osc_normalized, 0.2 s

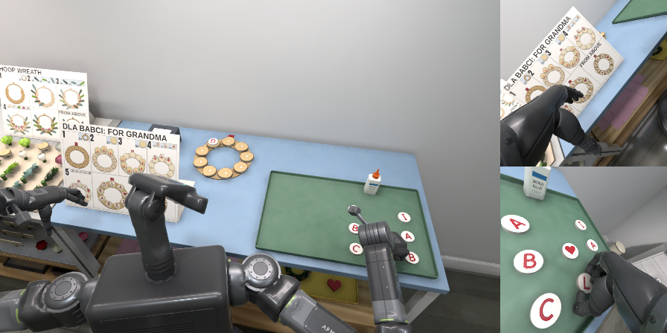R 193 -618 1, 0 0 -100, 31 -95 0, 23, tips 16 20 106, 17 73 107, 6 44 74, -10 41 66, -22 39 59. L 338 308 147, 3 -3 -100, -79 61 -4, 96, tips 15 12 123, 21 -106 124, 4 -106 125, -13 -107 122, -28 -104 102. Base. Camera -246 -168 880, 70 -7 -71, -11 -99 -1

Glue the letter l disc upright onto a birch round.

[0.000, 0.000, 0.000, 0.000, 0.000, 0.000, 0.57, 0.000, 0.000, 0.000, -0.002, 0.003, 0.000, 0.000, 0.000, 0.000, 0.000, 0.000, 0.000, 0.000, 0.000, 0.000, 0.000, 0.000, 0.000, 0.000, 0.000, 0.000, -1.00, 0.000, 0.000, 0.000, 0.000, 0.000, 0.000, 0.000, 0.000, 0.000, 0.000, 0.000, 0.000, 0.000, 0.000, 0.000, 0.000, 0.000, 0.000]
